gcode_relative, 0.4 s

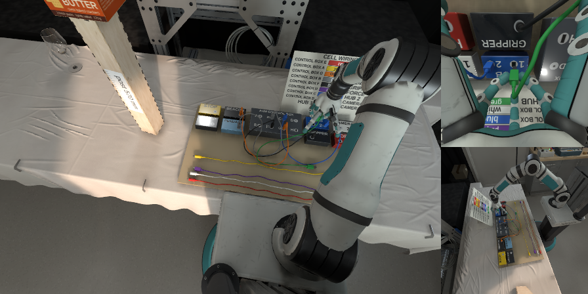R 634 -158 105, -3 0 -100, 80 60 -2, 112, tips 0 -118 127, 112 -36 129, 10 8 143, -35 49 147, -12 -7 144. Base. Camera 7 197 870, 46 8 -88, 17 -99 0

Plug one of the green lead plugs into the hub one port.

G91 G1 X-0.5 Y-1.6 Z-14.6 A-1.6 B-4.0 C-1.2 S96.4
